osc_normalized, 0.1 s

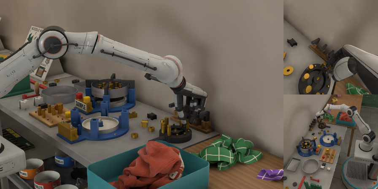R 775 -355 868, 7 2 -100, 99 8 7, 5, tips 21 52 176, 34 79 178, 9 79 177, -14 61 80, -31 59 73. Base. Camera -455 -1437 1513, 64 70 -31, 74 -68 -1

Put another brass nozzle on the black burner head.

[0.000, 0.000, 0.000, 0.000, 0.000, 0.000, 0.89, 0.000, 0.000, 0.000, 0.000, 0.006, 0.001, 0.000, 0.000, 0.000, 0.000, 0.000, 0.000, 0.000, 0.000, 0.000, 0.000, 0.000, 0.000]
